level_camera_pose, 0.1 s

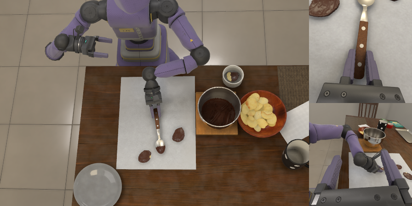R -307 1474 816, 99 7 -15, -13 -26 -96, 68. L -137 1744 634, 11 61 -78, -99 0 -14, 17. Camera 1762, -8 93 37, 100 8 0
R423869454599507485487474404068 L466936408511561422401500486017

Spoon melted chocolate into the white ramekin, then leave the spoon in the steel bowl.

R423869454599507485487473404068 L466936408511561422401500486000
